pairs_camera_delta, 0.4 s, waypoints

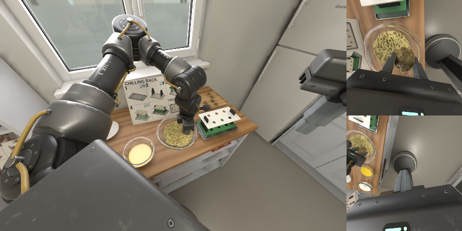R 254 20 222, 0 70 72, 82 41 -40, 0. L 69 65 586, 8 58 81, 4 81 -58, 43. Base. Head 34 46. Camera 643, 0 -70 -72

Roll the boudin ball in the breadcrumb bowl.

R: position x=-1 y=+0 z=+0 rotation rx=+0.0 ry=+0.0 rz=+0.0 grip=+1 | L: position x=-1 y=+0 z=+0 rotation rx=+0.0 ry=+0.3 rz=-0.3 grip=-1 | base forward=+0 left=+0 turn_left=-6.6 | head pan=-0.1 tilt=-0.1
